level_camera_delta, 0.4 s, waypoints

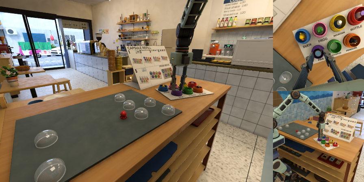R 233 215 661, 1 100 1, 97 -1 25, 40. Base. Camera 272, 0 35 94, 100 -1 0

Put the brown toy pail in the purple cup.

R483478486500505500496 B500500500
